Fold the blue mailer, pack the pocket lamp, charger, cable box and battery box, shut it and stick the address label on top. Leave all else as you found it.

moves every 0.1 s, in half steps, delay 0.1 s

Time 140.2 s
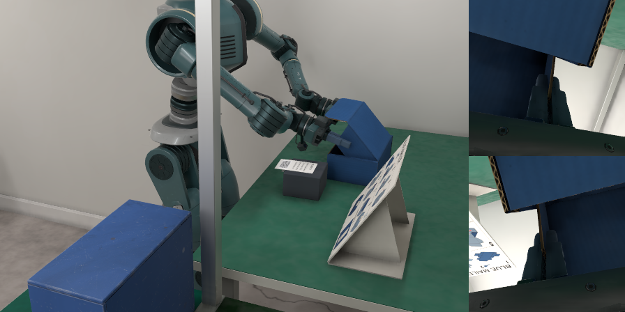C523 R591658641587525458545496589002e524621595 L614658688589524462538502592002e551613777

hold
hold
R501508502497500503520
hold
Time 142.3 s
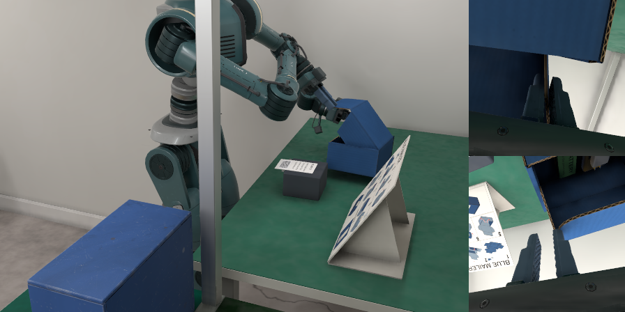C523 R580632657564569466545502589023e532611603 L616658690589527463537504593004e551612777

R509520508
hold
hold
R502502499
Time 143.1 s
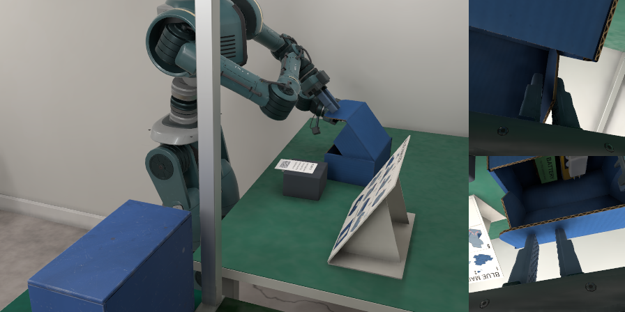C523 R582637661562571467547500588022e532613608 L614658688588526460541503591017e551612777

R498502499 L447480540507500509500e486454539
R500506500 L473474566516502527500
R500512500 L503472568522504541500
R500518500 L520474540522504541500
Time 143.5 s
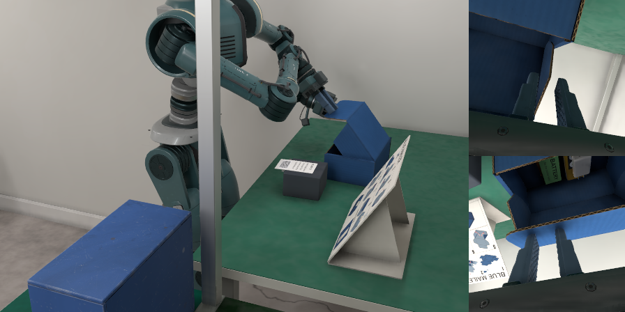C523 R580638661562571465549500587022e531614608 L606654696585536462541501591022e548602785

R500518500 L529476515521502538500
R500520500 L532474503521502538500
R500522500 L534474494520504540500
R502526499e497504497 L533472484520504540500
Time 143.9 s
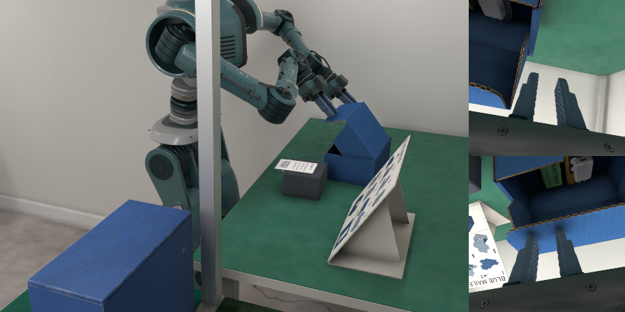C523 R580642661562571465549500587022e530616608 L611648702569565468542499591022e550590788

R505528496 L530472475522504541500
R509532495 L522478452526504549500
R510538493 L508486425528504554500e598514383
R510536493 L484496401525506551500e591512366
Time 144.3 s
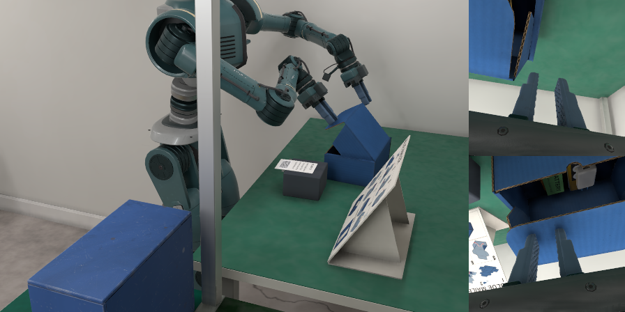C523 R581648661562571465549500587022e529617607 L618642696543588479545499589022e563592776

R509528493 L467512399522504540500e568508374
R509522493 L459530437513502525500e534514422
R510520493 L465538479506500513500
R509522493 L476532503
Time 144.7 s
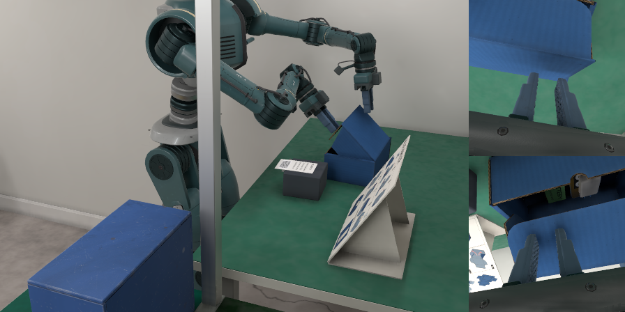C523 R583653660562571466548500588023e528619607 L612644677514599492549500587022e577594752

R505524495 L485520506
R505522495 L487518506
R503520497 L488522508
R500516500 L486524508
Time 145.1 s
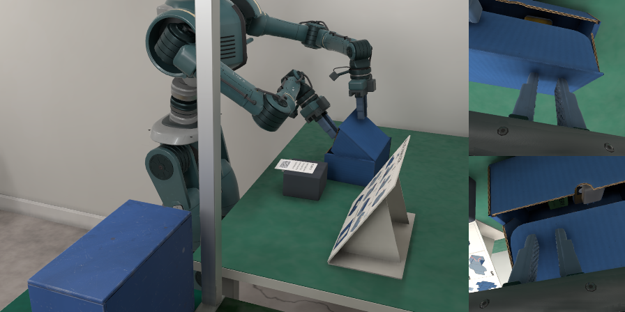C523 R583658659562571466548500588022e527620606 L608649678512599493548500588022e576596753

R496514501 L486526508
R491512505 L484530511
R484508509 L484534511
R473500516 L486538510
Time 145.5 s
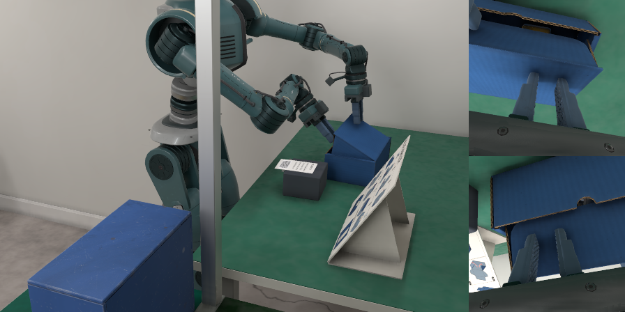C523 R582662660561571466548501588022e526622607 L605654679513599493548500588022e575598755

R466492520e499502511 L488540508
R463482523e503498512 L491538507
R466472520 L493534506
R475472513 L495530504
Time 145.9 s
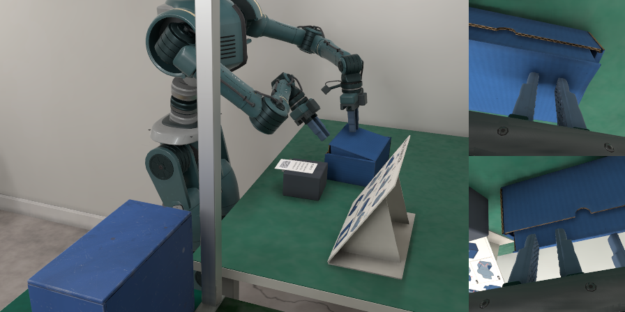C523 R575660664562571466548500587022e526623609 L603661680512599493548500587022e573601756

R486478508 L497528503
R495488504 L499524502
L500516500
L500510500
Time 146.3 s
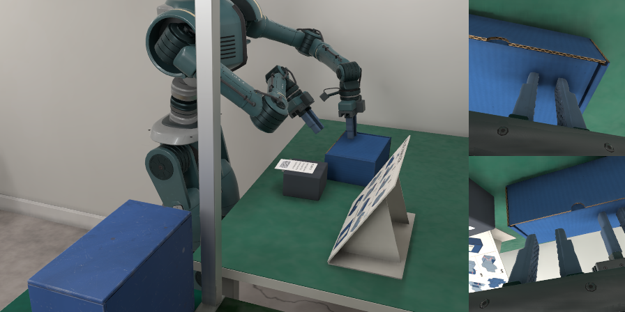C523 R571656666562571466549500587022e526623611 L602667681512599493548500587022e572603756

hold
hold
R500500500500500500522 L500484500
L502460499
R500500500 L504446499
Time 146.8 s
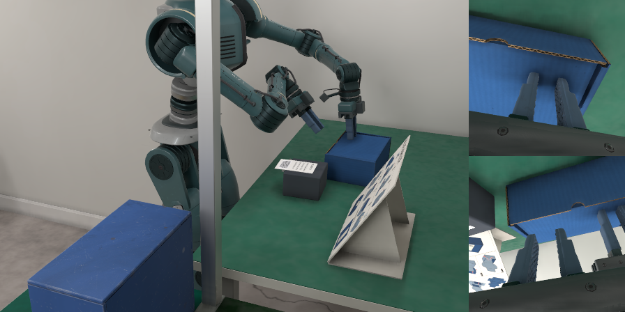C523 R571656666562571465549500587028e526623611 L602667681512599493549500587022e572603756

L500452500
L500470500
hold
hold
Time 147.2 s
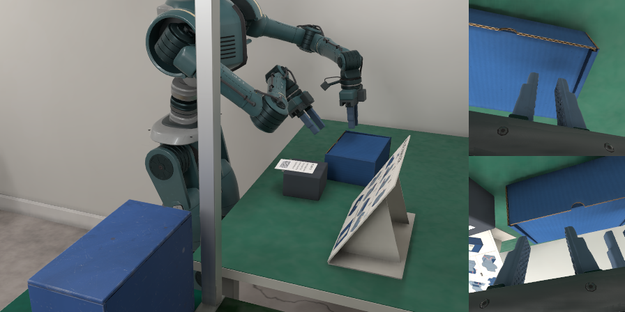C523 R571655666562571466549500587044e526623611 L602657681512599493548500587022e573600757

hold
hold
hold
L499502498
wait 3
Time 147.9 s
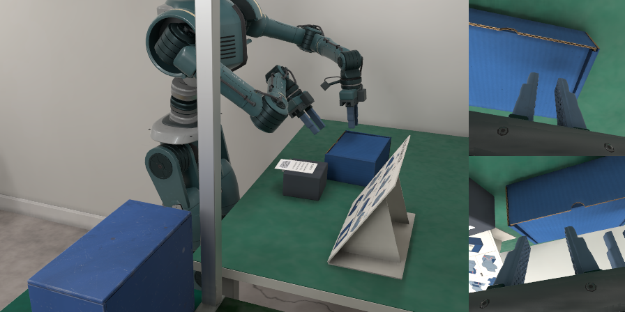C523 R571656666562571465549500587044e526623611 L602657681512599493548500587022e573600757

B496502497
B486507487
B472515474
B461522464
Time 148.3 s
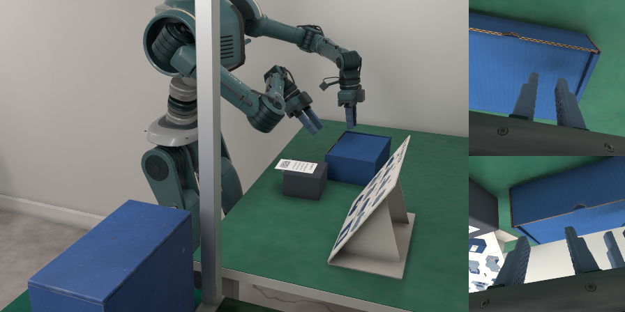C523 R569656666560571464551500586044e523623612 L600658680512599493551500586022e573600757

B455526459
L500500500 B455526459
B461522464
B471516473
